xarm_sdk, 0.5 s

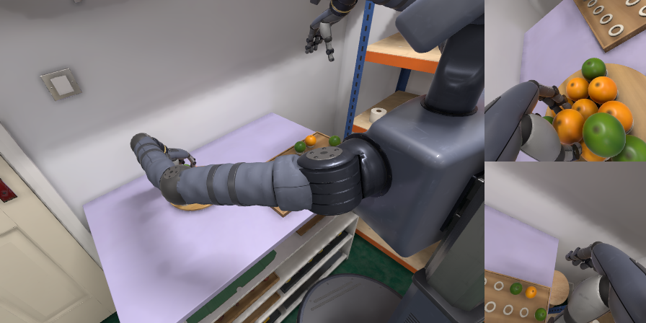R 500 -60 453, 0 0 -100, 100 0 0, 96, tips 15 -12 123, 21 106 124, 4 106 125, -13 107 122, -28 104 102. L 604 454 86, 0 1 -100, -42 91 1, 48, tips 15 -15 124, 24 -78 125, 6 -78 125, -10 -43 56, -22 -42 51. Base. Camera -197 464 706, 75 -23 -62, -38 -92 -11
right.set_servo_cartesian([500.2, -60.1, 452.7, -180.0, 0.0, 90.0])
right.set_gripper_position(850)
right.move_thumb(14.9, -12.0, 123.1)
right.move_index(21.1, 105.7, 124.2)
right.move_middle(3.9, 106.3, 125.3)
right.move_ring(-12.6, 106.7, 121.6)
right.move_little(-28.2, 104.4, 102.2)
left.set_servo_cartesian([603.6, 454.0, 86.4, 179.6, 0.1, -155.2])
left.set_gripper_position(423)
left.move_thumb(14.8, -15.4, 124.4)
left.move_index(24.2, -78.3, 125.2)
left.move_middle(6.4, -78.1, 125.2)
left.move_ring(-9.9, -42.6, 56.0)
left.move_little(-22.1, -41.8, 50.6)
base.move(0.0, 0.0, 0.0)

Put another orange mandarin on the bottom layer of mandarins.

right.set_servo_cartesian([500.2, -60.0, 452.8, -180.0, 0.0, 89.9])
left.set_servo_cartesian([600.2, 438.7, 116.7, 179.6, 0.2, -154.7])
left.set_gripper_position(494)
left.move_thumb(14.8, -11.4, 124.4)
left.move_index(24.1, -81.6, 125.2)
left.move_middle(6.5, -81.4, 125.3)
left.move_ring(-9.8, -41.3, 62.5)
left.move_little(-20.9, -39.3, 57.2)
